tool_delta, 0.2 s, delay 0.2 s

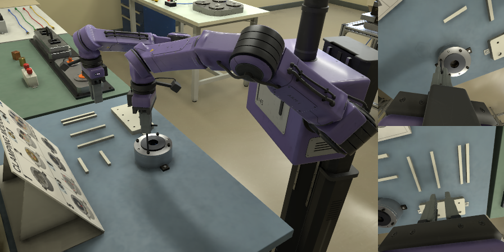R -314 557 1065, 1 100 1, -55 0 84, 22. L -114 536 838, 1 100 0, 10 0 100, 4. Base. Camera 680, 1 53 85, 100 -2 0

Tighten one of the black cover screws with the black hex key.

R500500500 L500499500499500374496
